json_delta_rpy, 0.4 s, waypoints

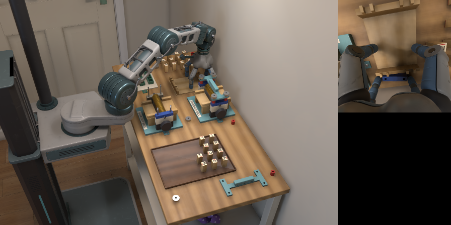R 658 206 27, -6 1 -100, 81 59 -4, 118, tips 0 -68 157, 69 0 158, 0 69 158, -69 0 158. Base. Camera 73 -1135 1141, 23 70 -68, 95 -31 0

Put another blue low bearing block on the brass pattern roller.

{"arm": {"position": {"x": 0.1, "y": 0.5, "z": -4.3}, "rotation": {"roll": 0.1, "pitch": -0.1, "yaw": 0.0}, "grip": 0.66, "thumb": {"thumb_x": 0.0, "thumb_y": 10.4, "thumb_z": 0.0}, "index": {"index_x": -10.8, "index_y": 0.0, "index_z": 0.0}, "middle": {"middle_x": 0.0, "middle_y": -2.6, "middle_z": 0.0}, "ring": {"ring_x": 2.6, "ring_y": 0.0, "ring_z": 0.0}}}
